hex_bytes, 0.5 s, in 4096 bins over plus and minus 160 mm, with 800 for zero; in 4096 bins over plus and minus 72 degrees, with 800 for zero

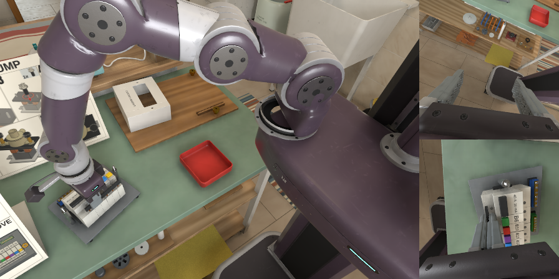R -252 608 319, 0 100 0, -81 0 59, 4. L 197 459 -80, -43 77 47, 68 -6 73, 94. Base. Camera 1489, 4 75 66, 100 -5 0

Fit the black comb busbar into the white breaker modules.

8037F486D7FE7FB80DFF87FF8047FE800800800000800800800
